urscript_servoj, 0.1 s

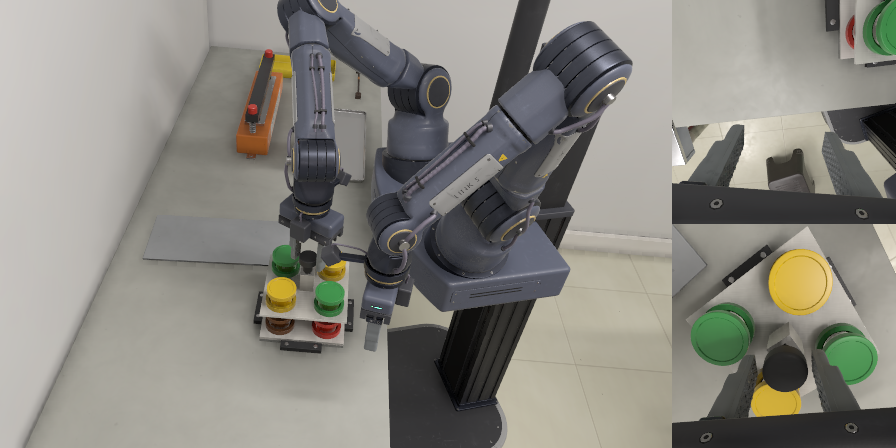R joints -22 59 35 93 -51 63 -142, 372 118 155, 0 0 -100, -69 72 0, 46. L joints 17 6 -2 129 -28 43 -27, 303 321 182, 0 0 -100, -47 -88 0, 66. Torso joints 572. Base. Camera 587 934 962, -23 -73 -65, -97 24 8
servoj([-0.3849, 1.0371, 0.6106, 1.6247, -0.8895, 1.0954, -2.4756]) # right
rq_move(149) # right
servoj([0.3003, 0.0972, -0.0330, 2.2475, -0.4954, 0.7424, -0.4658]) # left
rq_move(102) # left
set_torso([0.572])
set_base([0.000, 0.000, 0.0000])

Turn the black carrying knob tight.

servoj([-0.3864, 1.0369, 0.6097, 1.6230, -0.8874, 1.0974, -2.4729]) # right
rq_move(195) # right
set_base([0.000, 0.000, 0.0001])
